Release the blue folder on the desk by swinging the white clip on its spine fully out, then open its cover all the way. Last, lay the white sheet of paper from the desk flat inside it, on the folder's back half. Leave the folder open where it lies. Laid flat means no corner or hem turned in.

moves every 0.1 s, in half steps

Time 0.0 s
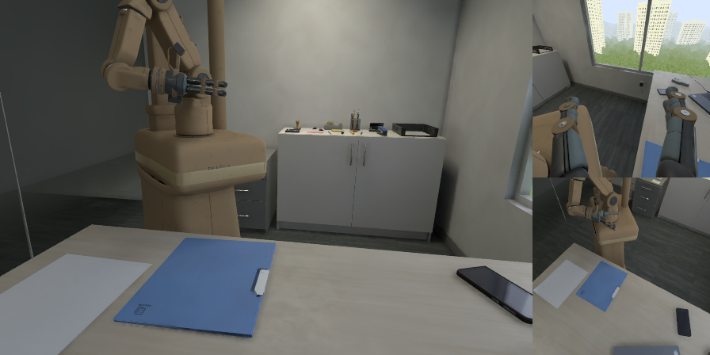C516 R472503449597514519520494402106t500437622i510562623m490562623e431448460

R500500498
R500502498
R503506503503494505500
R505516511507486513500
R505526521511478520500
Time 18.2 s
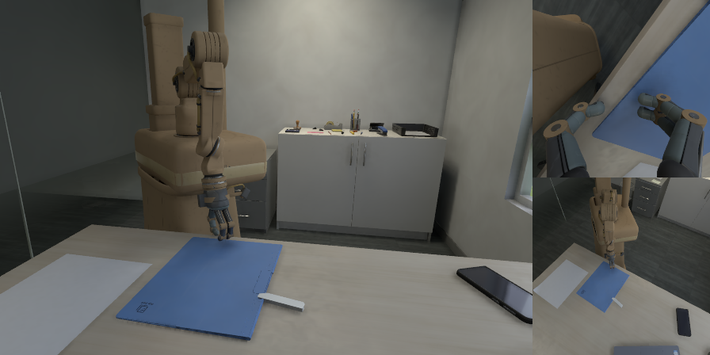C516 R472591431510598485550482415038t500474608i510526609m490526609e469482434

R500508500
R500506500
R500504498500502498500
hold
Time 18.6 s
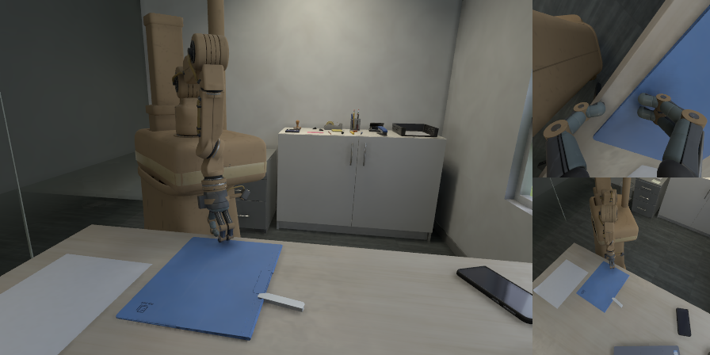C516 R472592432511598485549482415037t500475607i510526609m490526609e469483434

R500500498500500500500t500499502
hold
Rt500499502
R500502498
Rt500498502
hold
R499502496
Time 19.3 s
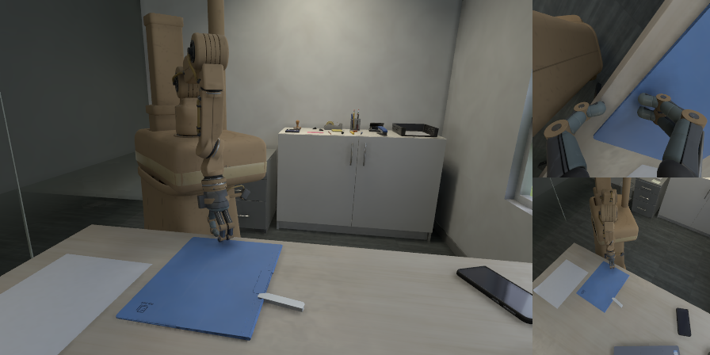C516 R472591432510598485550482415037t500475608i510526609m490526609e469483434

R498502492
R497502488
R497502486
R497504486
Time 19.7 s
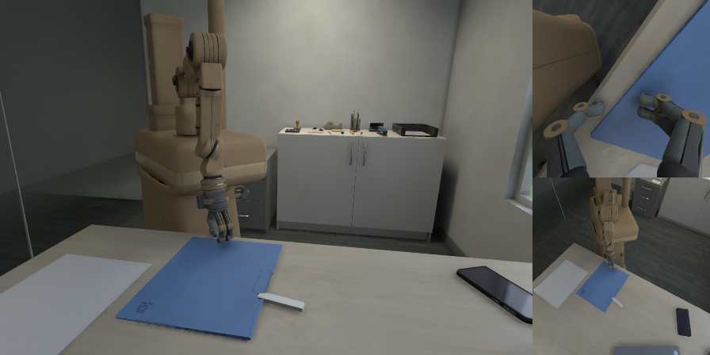C516 R472591430510598485549482415038t500474608i510526609m490526609e468483433

R497504488
R497502488
R498500490498500498500
R498500492
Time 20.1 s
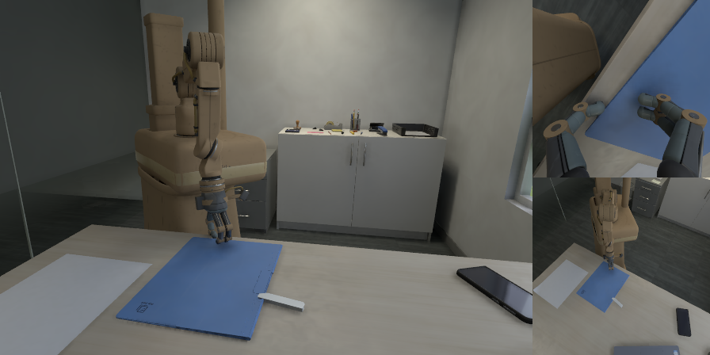C516 R471591428511598485549482415038t500473609i510526609m490526609e467482433

R499498494496500501500
R499498494
R499498496498500498500
R499496496498500500500t500501499
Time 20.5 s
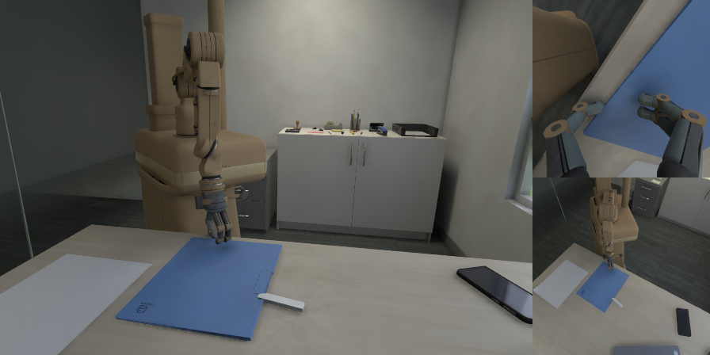C516 R471591427511598483549480415039t500473610i510526609m490526609e467482433

R499492496497498503500
R500488498497498505500
R500486498497498507500
R500484498496496509500
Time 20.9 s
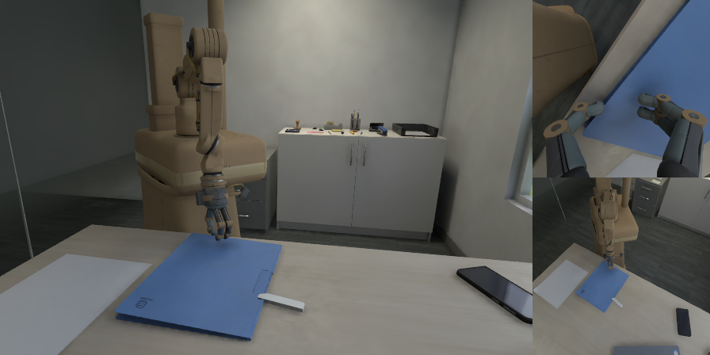C516 R471588427507598481551480417038t500473609i510526609m490526609e468480435

R500480500495494513500
R502474500493494516500
R504470499491494516500
R504466499492494518500
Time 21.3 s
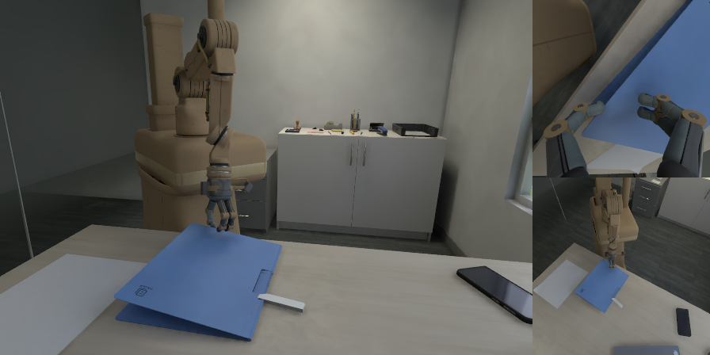C516 R472583427497597475557481420038t500473609i510526609m490526609e474474439

R505464497492492518500
R506470499493494514500
R502486500495498507500
hold
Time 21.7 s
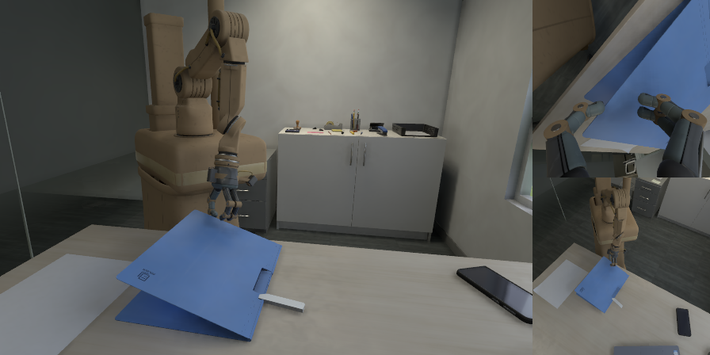C516 R473577427489595470562483424038t500473609i510526609m490526609e478470445

hold
hold
R505480497494494510500
R513460495487490517500
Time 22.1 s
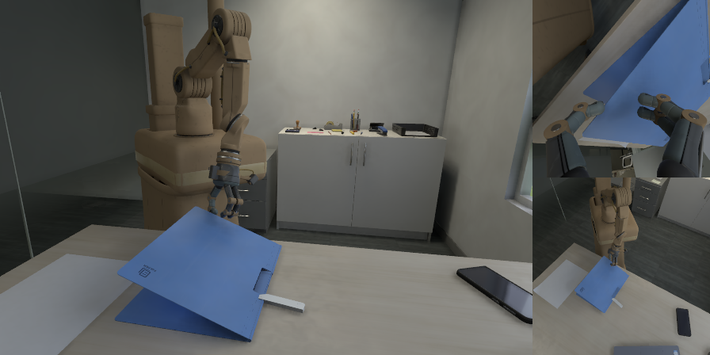C516 R474573427485593466565483426038t500473609i510526609m490526609e479468447

R523448495485488524500
R529444494484488528500
R535444492484488530500
R541446489487488532500
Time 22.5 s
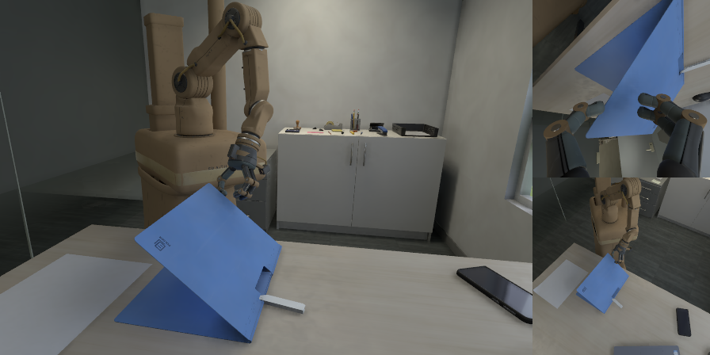C516 R481561425470583452575489435038t500473609i510526609m490526609e485463458

R546450488491490533500
R550454487493490534500
R554460486495488534500
R560466485497488533500
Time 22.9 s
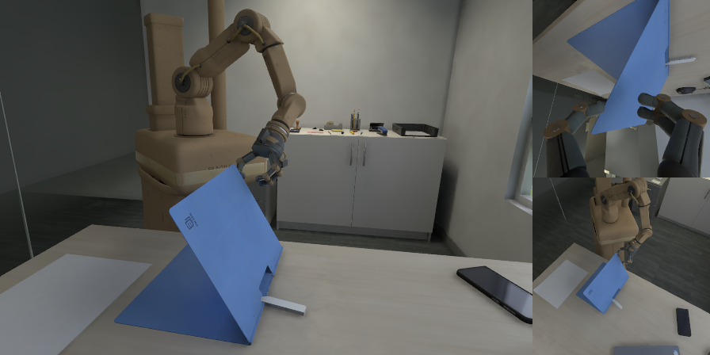C516 R493551422455571445581506442038t500473609i510526609m490526609e490465465

R564472482499486533500
R566478481499484531500
R569484481496482530500
R572490482496478528500
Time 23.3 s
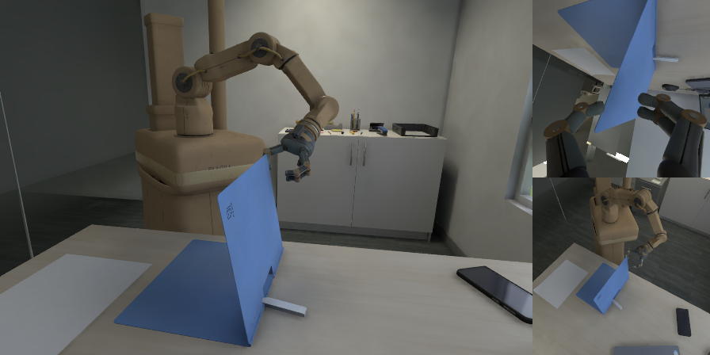C516 R508546419447558438584526452038t500473609i510526609m490526609e498477467

R572496482497476523500
R567500481498472519500
R550500477500472518500
R532498468505472521500
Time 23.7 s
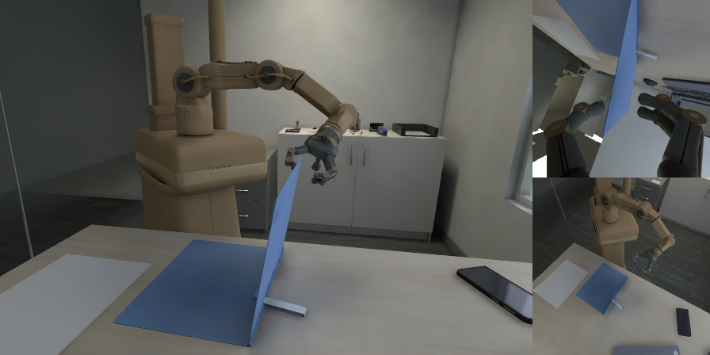C516 R521546415451549428586540469038t500473609i510526609m490526609e502493469

R523496464507472523500
R523496466507474523500
R533506472504470518500
R542520478503466512500
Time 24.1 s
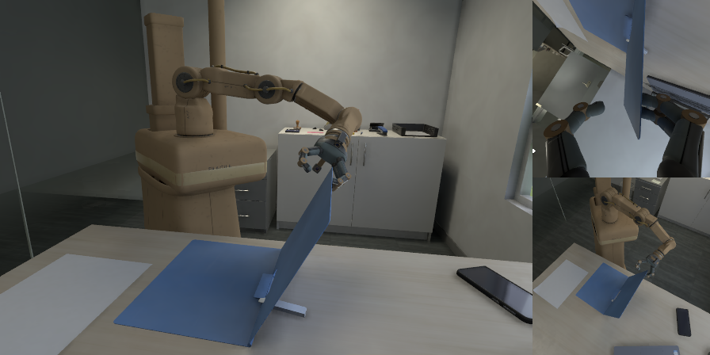C516 R528546408460546421583555489038t500474609i510526609m490525609e502502468

R543528482501462506500
R541532483500462502500
R540536485500462500500
R536540488500462502500
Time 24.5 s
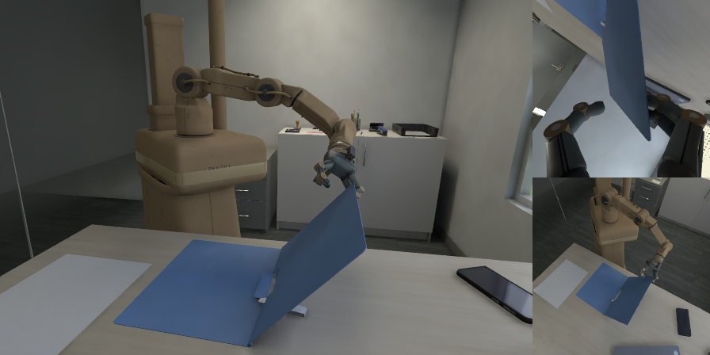C516 R537554405482545412581557513038t500474609i510526609m490526609e502504468

R535540490501462504500
R531538491501462506500
R526536488502464508500
R521534485500464508500
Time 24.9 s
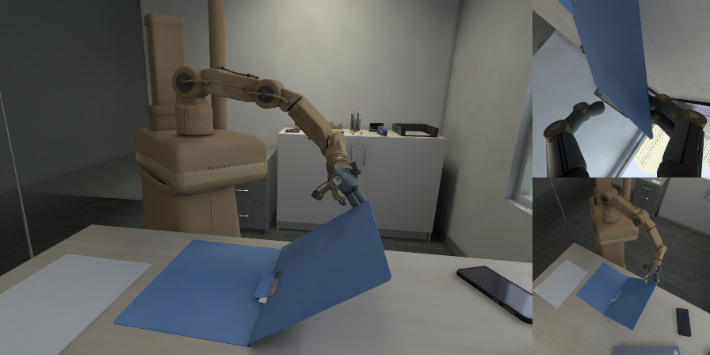C516 R544562403504544410571562534038t500474609i510526609m490526609e502504467

R517530484498464511500
R515528486499466513500
R514526489497466513500
R514524491497466513500
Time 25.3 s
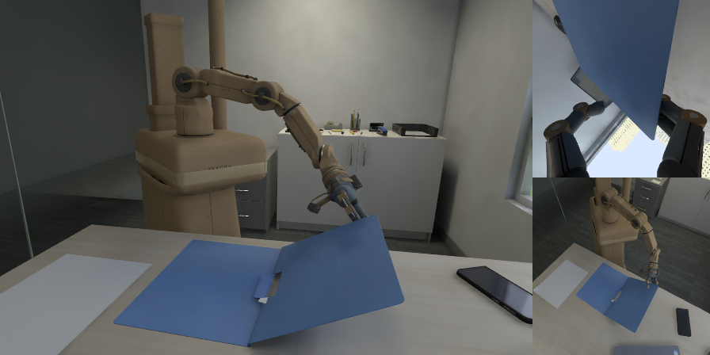C516 R549568400523544413553569549038t500474609i510526609m490526609e500506464

R513522493499466515500
R511522495499466515500
R512522497497466515500
R512522499497466515500
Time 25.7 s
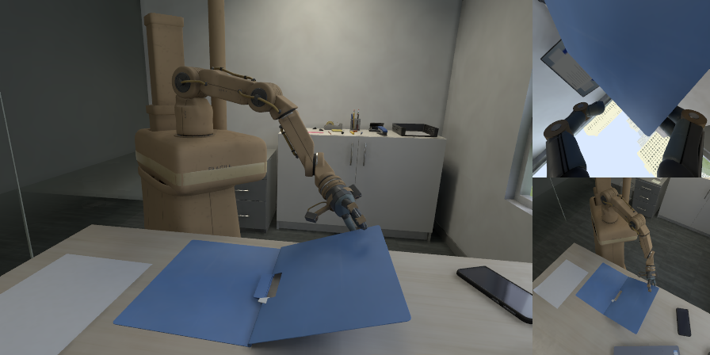C516 R552573400539546420531575558038t500474609i510526609m490526609e499506460

R510520500499466515500
R510518500499466515500
R510518500499468515500
R511520502499468515500
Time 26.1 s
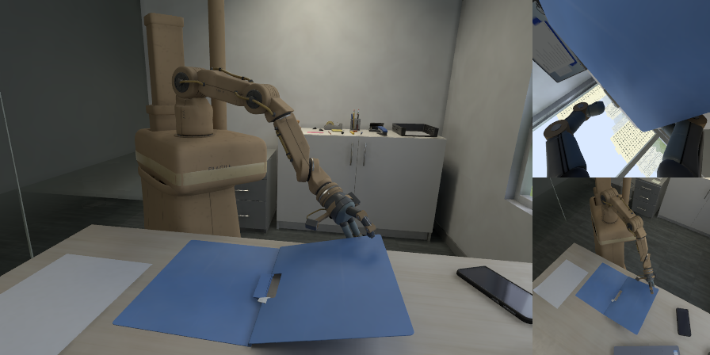C516 R555578400552550431506578562038t500474609i510526609m490526609e496507457

R509520504500466516500
R507520503500466516500
R506518501499472513500
R504514501500478508500
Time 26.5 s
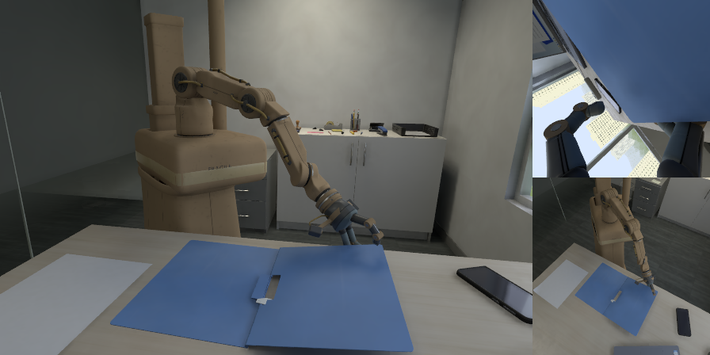C516 R557582401561556444484578560038t500474609i510526609m490526609e494510453

R502506502499488504500
hold
hold
hold
R502500510
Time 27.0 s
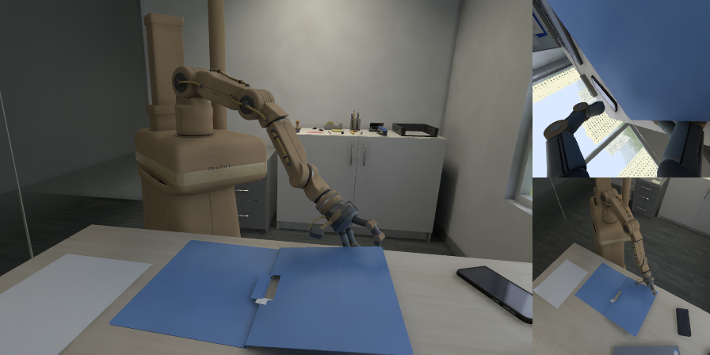C516 R557583402562557446481578559038t500474609i510526609m490526609e493511453

R505498521
R505498530
R506498536
R507492541
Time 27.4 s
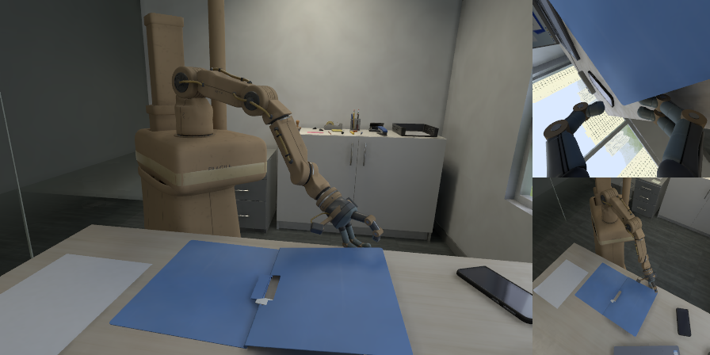C516 R558583408562557445481578559038t500474609i510526609m490526609e496508456

R509484541
R506462525
R499438506
R496428493
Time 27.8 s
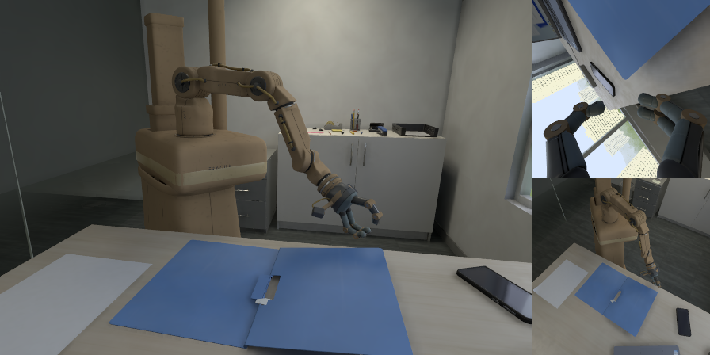C516 R560574414562557445481578559038t500474609i510526609m490526609e498498458

R497430484
R496436482
R496446480
R497470486
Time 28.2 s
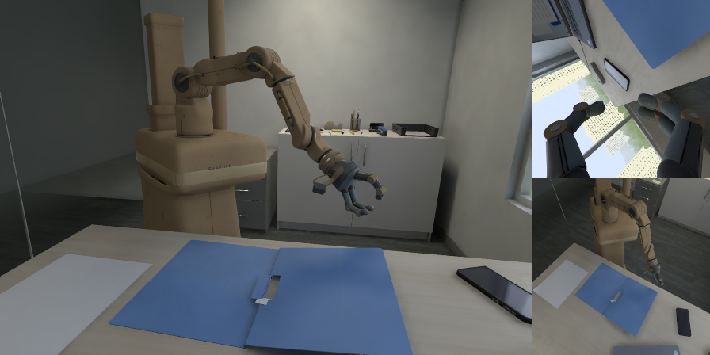C516 R559560411562557446481578559038t500474609i510526609m490526609e496485457

R497492495
hold
hold
hold
R498500498502498502500
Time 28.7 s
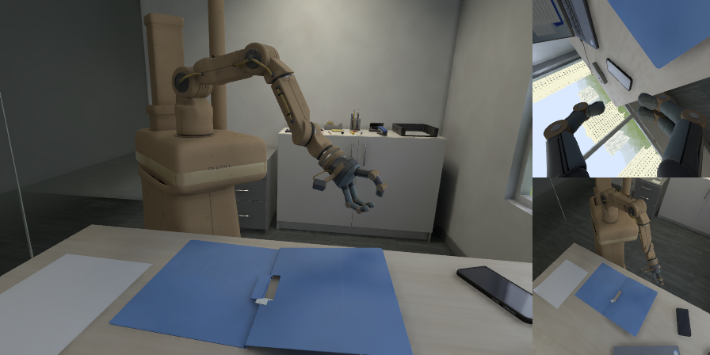C516 R559559410562557446481578559038t500474609i510526609m490526609e496484457

R492504500505496505500
R481512498508496508500
R470518496511494514500
R456522497515490521500
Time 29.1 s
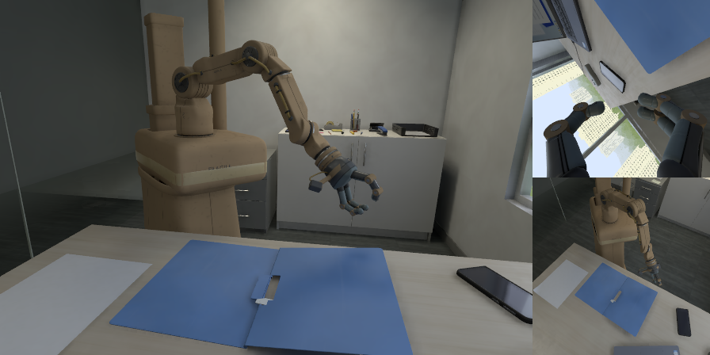C516 R555562410560564451473573563038t500474609i510526609m490526609e494483455

R438526497517490529500
R419528493518492537500
R395528490520494543500
R370524486519496551500
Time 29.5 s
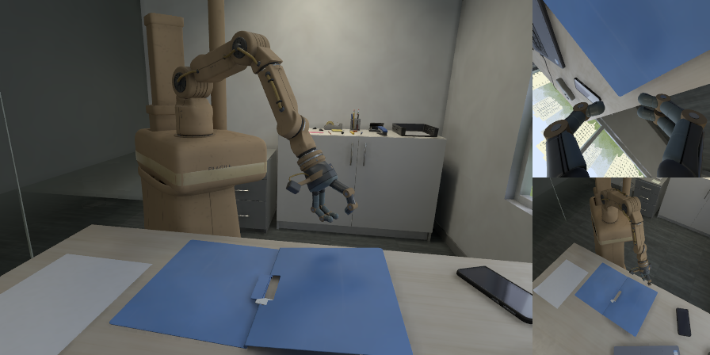C516 R537568409543583464452554569038t500474609i510526609m490526609e489478450

R345516477517500558500
R323508461511506559500
R308506446502510557500
R303502443498512554500
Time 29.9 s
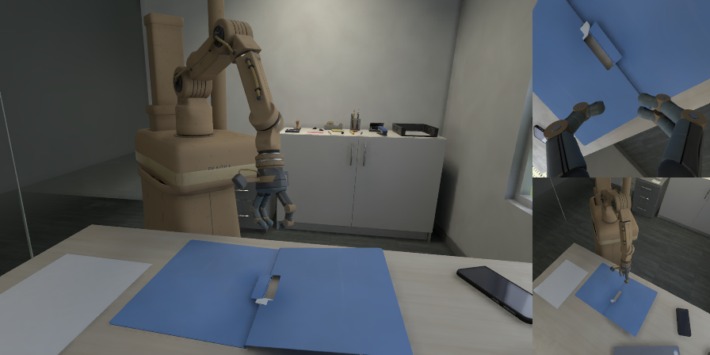C516 R499571401504596471437525574038t500474609i510526609m490526609e478474443

R302496448495512550500
R306488455492512549500
R316480463492510547500
R328474473489510543500
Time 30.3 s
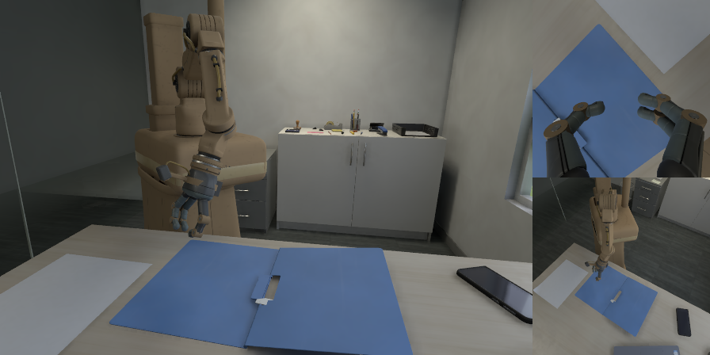C516 R456569391469589468438506578038t500474609i510526609m490526609e465473436

R344472479488508539500
R363470483489506535500
R385472489490504529500
R406476492491502525500
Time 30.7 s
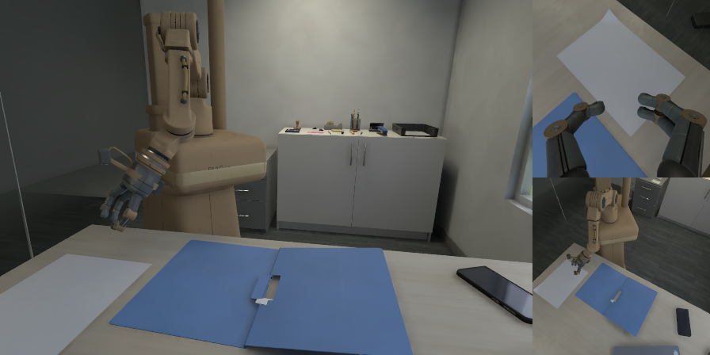C516 R425562387447576463441498580038t500474609i510526609m490526609e453472433

R425480496492502520500
R444484498493500514500
R463488498494500510500
R481494498
